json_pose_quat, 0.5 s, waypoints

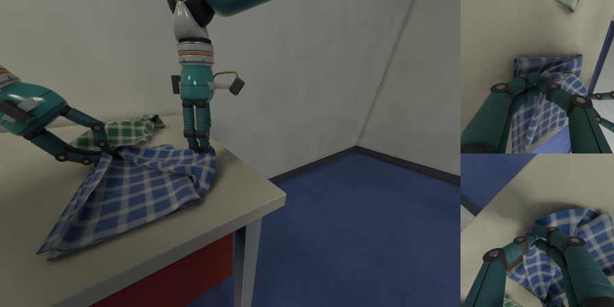R 493 59 848, -1 1 -100, -99 10 1, 0, tips 0 -11 146, 12 4 146, -12 4 147. L 483 273 835, 28 -48 -83, 41 -72 56, 0, tips 0 10 145, 12 -3 147, -12 -3 146. Base. Head 0 26. Camera 192 0 975, 90 0 -44, 0 -100 0
{"right": {"position": [0.493, 0.059, 0.848], "rotation": [0.001, 0.670, -0.742, -0.009], "gripper": 0.000, "thumb": [0.000, -0.011, 0.146], "index": [0.012, 0.004, 0.146], "middle": [-0.012, 0.004, 0.147]}, "left": {"position": [0.483, 0.273, 0.835], "rotation": [0.280, 0.925, 0.243, 0.079], "gripper": 0.000, "thumb": [0.000, 0.010, 0.145], "index": [0.012, -0.003, 0.147], "middle": [-0.012, -0.003, 0.146]}, "base": [0.000, 0.000, 0.000], "head": [0.000, 0.451]}

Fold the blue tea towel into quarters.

{"right": {"position": [0.460, 0.077, 0.900], "rotation": [-0.019, 0.603, -0.797, 0.022], "thumb": [0.000, 0.001, 0.141], "index": [0.012, -0.003, 0.143], "middle": [-0.012, -0.006, 0.143]}, "left": {"position": [0.484, 0.274, 0.839], "thumb": [0.000, -0.001, 0.141], "index": [0.012, 0.006, 0.143], "middle": [-0.012, 0.004, 0.143]}}
